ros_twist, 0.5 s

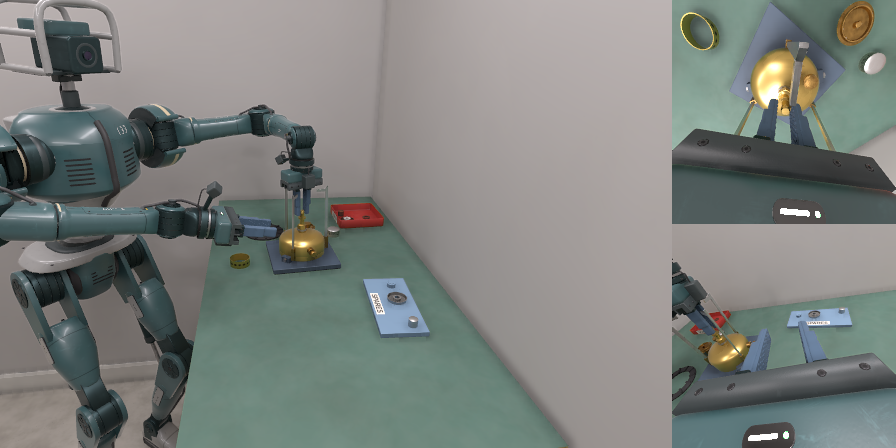R 561 97 203, 58 79 -20, 81 -59 0, 40. L 474 348 149, 0 0 -100, 38 93 0, 18. Base. Camera 1149 -593 590, -47 79 -38, 85 52 4

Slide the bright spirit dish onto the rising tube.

right_twist: {linear: {x: 0.000, y: 0.000, z: 0.000}, angular: {x: 0.00, y: 0.00, z: 0.00}}
right_gripper: {position: 0.040}
left_twist: {linear: {x: 0.010, y: -0.001, z: 0.040}, angular: {x: 0.02, y: -0.01, z: 0.09}}
left_gripper: {position: 0.018}
cmd_vel: {linear: {x: 0.000, y: 0.000}, angular: {z: 0.000}}
